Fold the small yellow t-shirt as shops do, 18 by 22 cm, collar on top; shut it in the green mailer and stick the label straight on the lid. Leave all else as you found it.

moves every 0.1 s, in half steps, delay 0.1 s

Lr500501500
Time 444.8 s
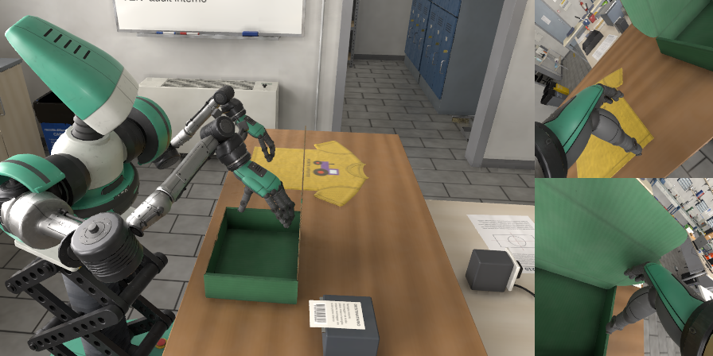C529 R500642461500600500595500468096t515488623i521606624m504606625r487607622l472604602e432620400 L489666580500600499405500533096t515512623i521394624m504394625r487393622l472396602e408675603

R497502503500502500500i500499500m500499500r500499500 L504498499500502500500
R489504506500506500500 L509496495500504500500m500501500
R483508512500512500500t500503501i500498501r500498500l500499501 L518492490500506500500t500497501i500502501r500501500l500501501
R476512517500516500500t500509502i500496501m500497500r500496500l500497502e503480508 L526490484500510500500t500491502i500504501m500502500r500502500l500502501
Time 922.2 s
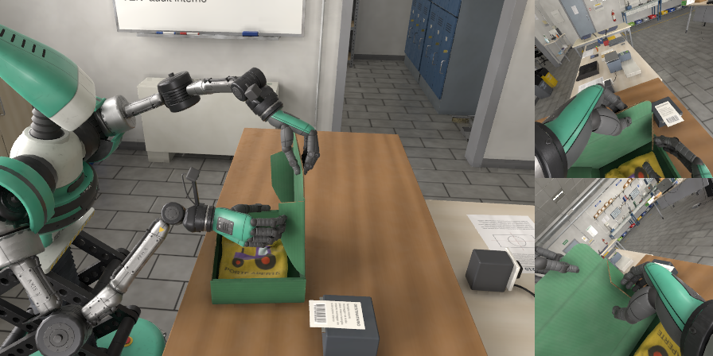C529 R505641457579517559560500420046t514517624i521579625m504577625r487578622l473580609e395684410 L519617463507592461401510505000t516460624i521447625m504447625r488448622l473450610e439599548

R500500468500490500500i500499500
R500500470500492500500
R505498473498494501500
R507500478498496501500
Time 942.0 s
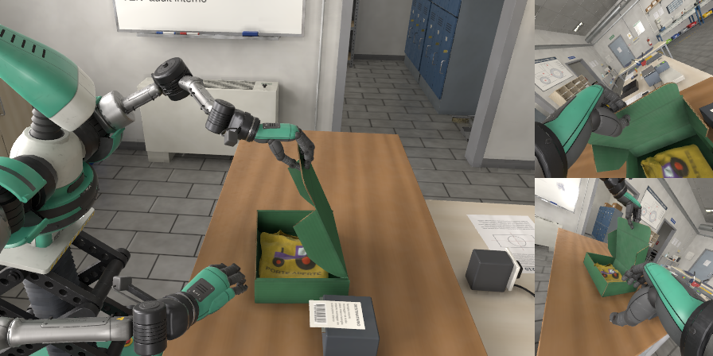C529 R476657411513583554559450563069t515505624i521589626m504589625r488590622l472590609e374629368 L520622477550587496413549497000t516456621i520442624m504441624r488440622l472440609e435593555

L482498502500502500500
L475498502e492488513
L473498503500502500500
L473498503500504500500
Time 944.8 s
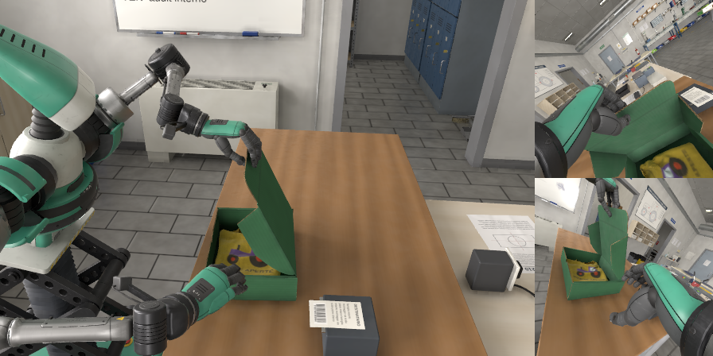C529 R476657411513583554559450563069t515505624i521589626m504589625r488590622l472590609e374629368 L489622480549587489414550509000t516455622i521442625m504442625r488443621l472444610e428587572

Lt500488495i500510497r499500500l500502499
R497498497 L497500499
R489498493500502500500 L493498492 B502500503
R478500486500504500500 L486498484500504500500i499510496r500501500l500501500 B505500508
R467500480500506500500 L481500477500506500500 B509500512
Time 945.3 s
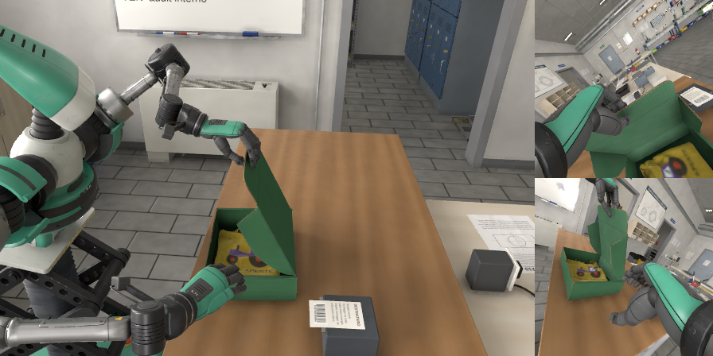C529 R475657411513583554560449562069t515505624i521589626m504589625r488590622l472590609e374629367 L489622479549587489414550509000t516455622i521442626m504442625r487443621l472445609e428587572

R462500475500506500500 L477502472500506500500 B511501515
R454500472500506500500 L472502467501506502500 B513501518
R446500468500506500500 L468502462501508502500e500490477 B514501520
R443500465500508500500 L465502461500508500500e500488477 B515501521
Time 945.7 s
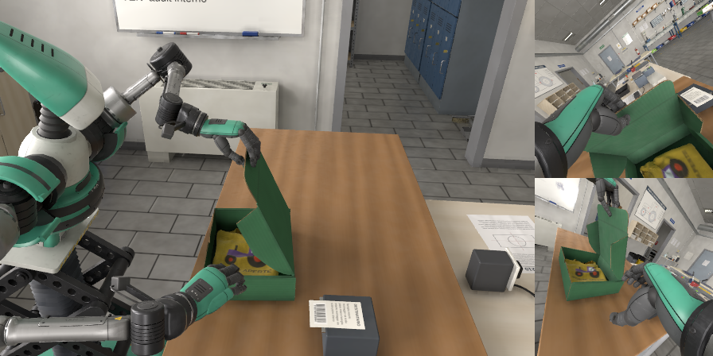C529 R475657411514583554560449562069t515505624i521589626m504589625r488590622l472590609e373627367 L489622479548587489413549509000t516455622i520442625m504442625r487443621l472445610e430586572

R443500463501508502500e432492500 L465502459500510500500e500490477 B515501522
R443498465501508502500 L465502459500510500500 B515501522
R446500468501508502500 L468502462500508500500 B514501520
R454500472500508500500 L471502466500506500500 B513501518
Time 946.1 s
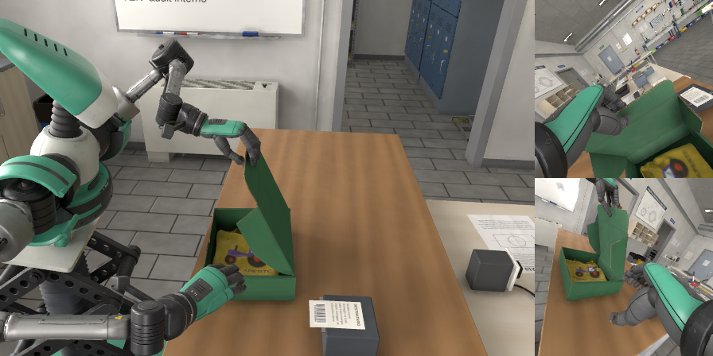C529 R475657411514583554560449562069t515505624i521589626m504589625r488590622l472590609e374625368 L489622479549587489414550509000t516455622i520442625m504442625r487443621l472445610e431584572

R462498477 L476502472500506500500 B511500515
R470498481500504500500 L482502479 B508500512
R480500486 L489502487498502501500 B505500507
B502500503
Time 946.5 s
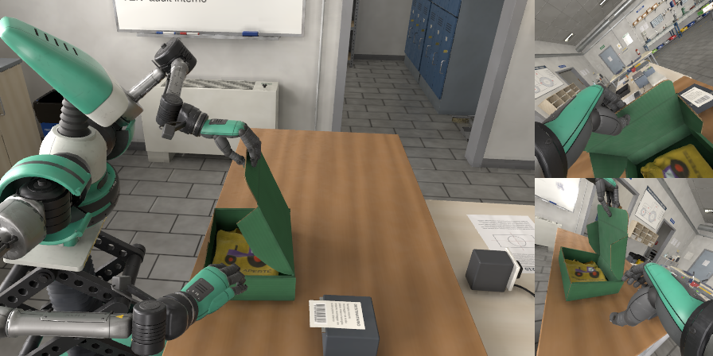C529 R476657411514583554560449562069t515505624i521589626m504589625r488590622l472590609e374624370 L489622479549587490414550509000t516455622i520442625m504442625r487443621l472445610e433583572

L497504499501502502500
hold
L502502499500500500500
R500500500 Lt501487494i500511496m501502500r500502499l499500500
hold
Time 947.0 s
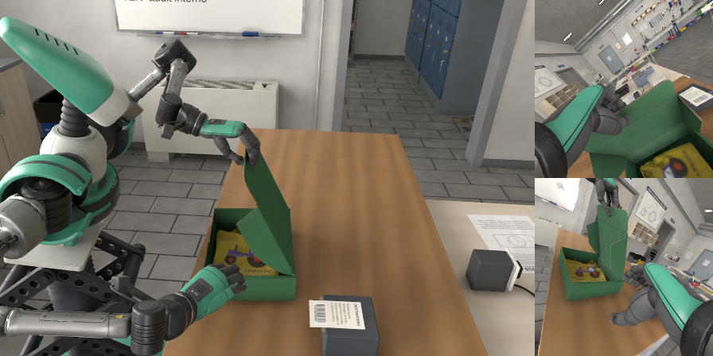C529 R475657411514583554560449562069t515505624i521589626m504589625r488590622l472590609e374624370 L489622479549587489414550509000t516455622i520442625m504442625r487443621l472445610e433583572

hold
Lr500501500
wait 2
L500500500l501500500
R504500499
R508498499498498501500 L502500499
R517498500497494499500t500501500r500499500 L502500499500498500500r501500500l501502499
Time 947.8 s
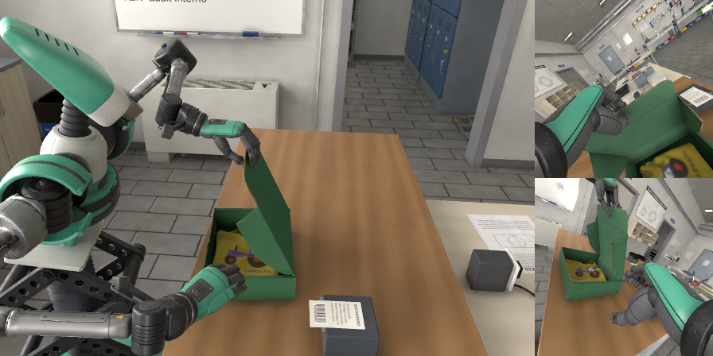C529 R476657410513583554560449562069t515505624i521589626m504589625r488590622l472590609e374624370 L489622479549587489414550509000t516455622i521442625m504442625r487443621l472444610e433583572

R526498502497492499500t501506500i499498500m500498500 L502500499501496502500
R535498503495490498500t500502500i500497500r500497500l500499500 L502498499501496502500
R540496505493486498500t500504500i500498500 L504498499499496503500
R543496508493486498500t500501500m500499500r500499500 L504498499499494503500
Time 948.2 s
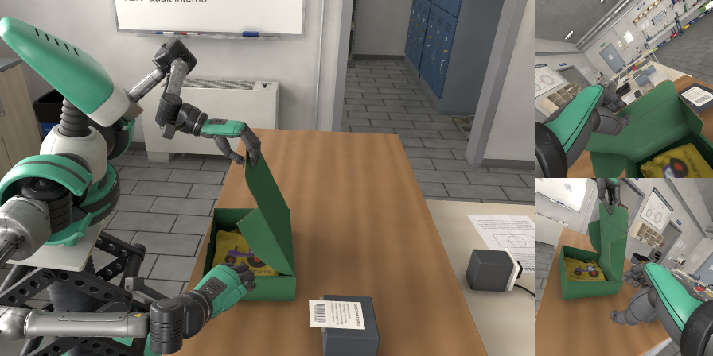C529 R481657411511584553555451568064t515508624i521587626m504587625r488588622l473588610e381624369 L489622479548587490413549507000t517455622i521442625m504442625r488443622l472444609e434583571

R544496510493486498500r500498500l499501499 L504498501501494502500
R544498512492486496500t500507500i500497500m500498500r500497500l499501499 L504498501501494502500
R543498515492484496500t500501500m500497500l499501499 L504498501501494502500
R541498515493486498500t500503500i500499500m500499500r500497500l499500499 L504498499499494503500
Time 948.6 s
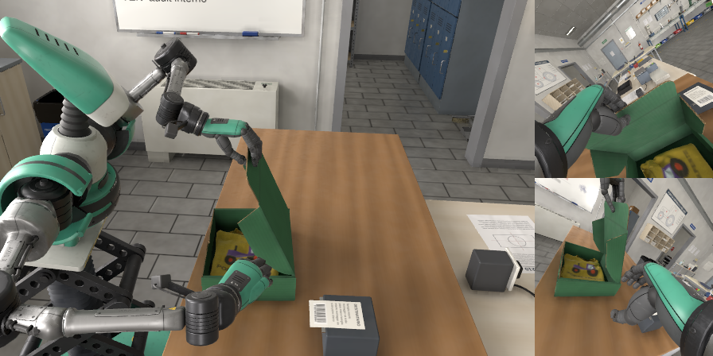C529 R490656413507587549546454576059t515512625i521586626m504586625r488585622l473584611e394626370 L490621479547588492412547504000t517455622i521443625m504442625r488443622l472444609e434582570

R539498516493486498500t500499500i500499500m500499500r500499500l499505499 L504498501499494503500
R540498518492486496500i500500499r500498500l499502498 L504498501501494504500
R541498520494486496500t500506500i500497500m500498500l499501498 L504498501501494504500
R540500522495486498500t500501500i500497500m500496500r500497500l500501499 L506498500
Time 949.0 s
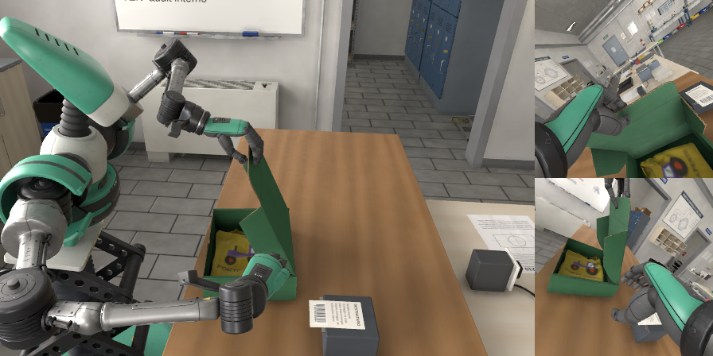C529 R499656416503589545537457582057t515512625i521584625m504585625r488583622l473585610e407628372 L491621479545589494411545501000t517456622i521443625m505442625r488442622l472443610e434582568

R538502525495486498500t500503500m500499500l500499500 L506498500499498503500
R540502530495488498500t500507499i500495500m500497500r500498500l500498500 L506498500499500504500
R541502532497488497500t500499500i500499500m499500500 L506496500499500504500
R540504535497488497500t500504500i500497500m500498500r500498500l500498500 L509496501499498504500
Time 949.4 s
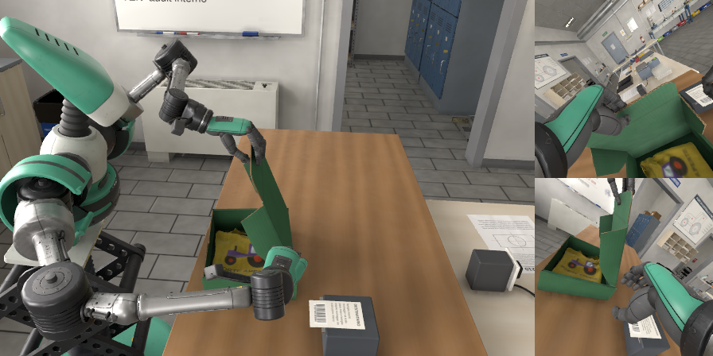C529 R507656422500590543528459587048t515518624i521580626m504582625r488581622l473583609e419629378 L492620479543590494410543500000t516456622i521443625m505442625r488442622l472443610e435583567

R537504538494486496500t500497500i500499500m500497500l500499500e552494535 L509496501501498504500
R535504541494486496500t500499500i500498500m500496500r500498500l500498500 L506496500501498504500i499511496r499501500l501502500
R532504542495488498500t500503500i500498500m500499500 L506496500499500504500
R528508543497488497500t500500501m500499500 L509496501499500504500
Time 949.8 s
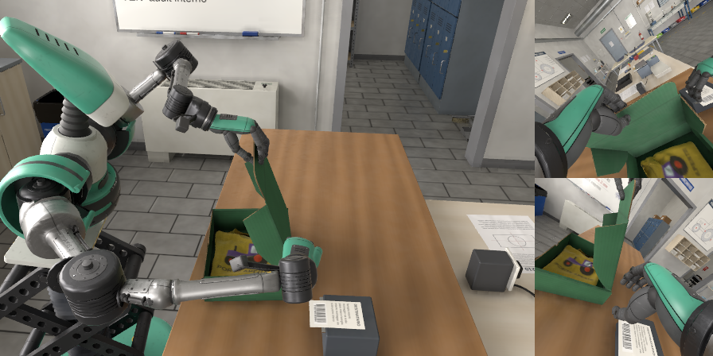C529 R514657430498592540519461590047t515516624i521578626m504579625r488579622l473581609e430628385 L494620479541591494409541500000t516456622i521443625m504442625r488442622l472443610e435583567

R524508545497488497500t500499500m500499500 L511496500499500504500
R522510545497490499500i500501500m500499500 L511496500499500504500
R518516547498494501500 L511496500500500506500
R518524551500494500500t500499500i500502500m500501500r500501500l500501500 L513496500500498506500
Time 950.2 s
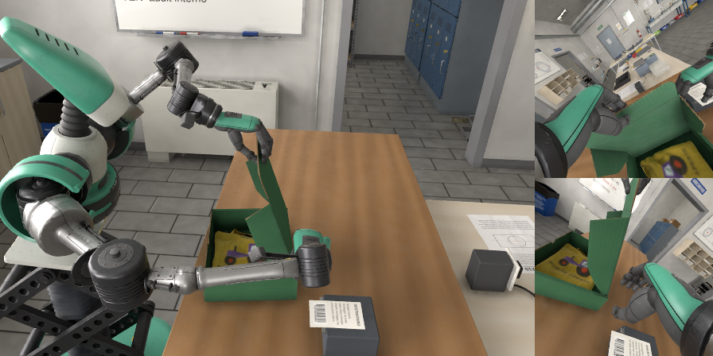C529 R519659439496592538511463592046t515516625i521577626m504578625r488578622l473580609e439629393 L496619479537593494407537500000t516456622i521443625m504442625r487442622l472443610e436584567

R517530554500494500500t500499500 L515494499501498508500
R517534554500494500500t500498500r500502500l500502500 L515494501501500508500
R514538552500496500500i500501500m500501500 L515494501498500507500
R511538551500496500500t500498500i500502500m500502500l500502500 L515494501498500507500e500498494
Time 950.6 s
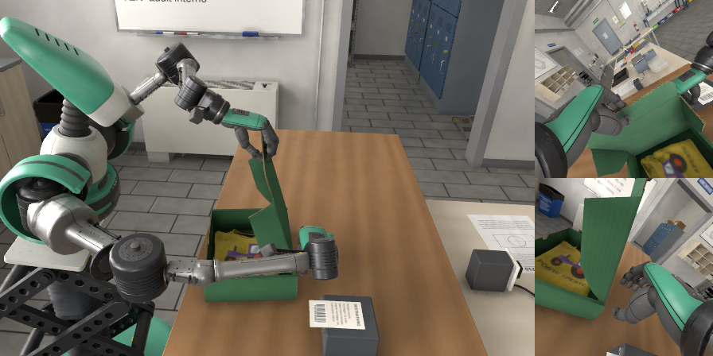C529 R523666450494592538507463593049t515515624i521579626m504579625r488580622l473581609e444631400 L498618479532595495405532500000t516456622i521443625m504442625r487442622l472444610e436584566

R508536546501494502500 L517494500500500506500
R506532540501494502500t500498500i500503500m500503500r500502500l500502500 L517494500501500508500
R505530532501496502500i500502500m500502500 L517494500501500508500
R505532528499496503500t500497500i500503500m500503500r500504500l500503500 L519494500499500509500
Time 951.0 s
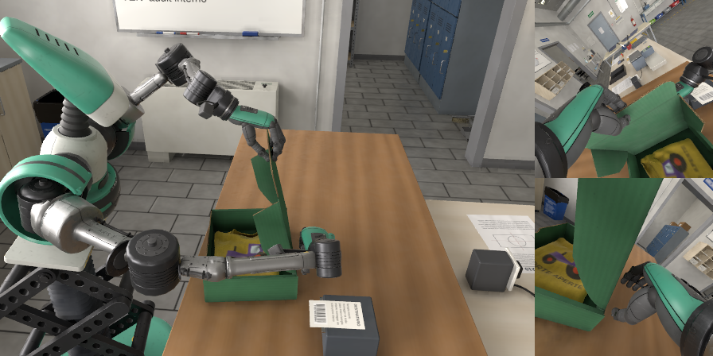C529 R524673459492592538504463593053t515513624i521581626m504581625r488581622l472584609e449634407 L502617479527596494404527500000t516456622i521443625m504442625r487442622l472444610e437585564

R503532527 L519496500499500509500
R502528525501496502500t500496500i500503500m500503500r500503500l500503500 L519496500499500509500
R503526522501496502500 L520496502501500508500
R503526520501496502500t501497500i500503500m500503500r500503500l500502500 L519496500501500508500
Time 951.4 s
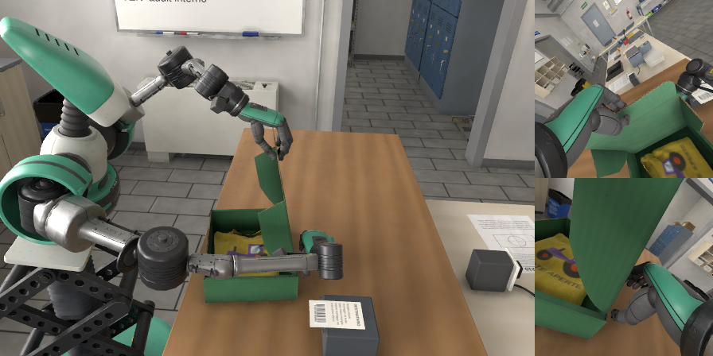C529 R525680464489592537502463593059t514510624i521584626m504584625r488585622l472587609e451637413 L506616479520598494402520500000t516456622i521443625m504442625r487443622l472444610e438586562

R500524519 L519496500501500508500
R498520513498498501500i500501500m500501500 L515496499501500508500r501503499l501500500
R495514510t500499500 L511496500500498506500
R494508508 L506496500499498504500
